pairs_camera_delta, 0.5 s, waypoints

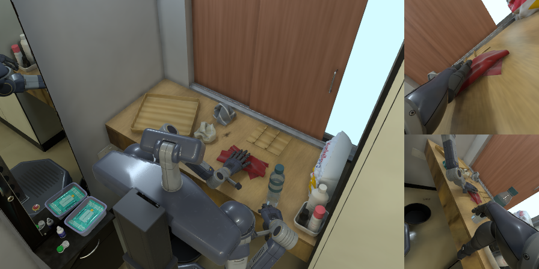R 250 364 1460, -2 53 85, -12 -84 53, 96, tips 15 -12 123, 21 105 125, 4 106 125, -13 107 122, -28 104 102. L 188 188 1854, 28 34 90, -50 85 -16, 31, tips 56 -104 75, 27 -145 95, 5 -154 102, -18 -145 97, -40 -123 85. Base. Camera 2235, -1 -70 -72

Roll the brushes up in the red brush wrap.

R: position x=+0 y=+0 z=+0 thumb thumb_x=+0 thumb_y=+0 thumb_z=+0 index index_x=+0 index_y=+1 index_z=+0 middle middle_x=+0 middle_y=+0 middle_z=+0 ring ring_x=+0 ring_y=+0 ring_z=+0 little little_x=+0 little_y=+0 little_z=+0 | L: position x=-53 y=+19 z=-28 rotation rx=+0.1 ry=+0.0 rz=+0.0 grip=-1 thumb thumb_x=-2 thumb_y=-1 thumb_z=+0 index index_x=+0 index_y=+0 index_z=+1 middle middle_x=+0 middle_y=+0 middle_z=+0 ring ring_x=+0 ring_y=+0 ring_z=+1 | base forward=+0 left=+0 turn_left=+0.0
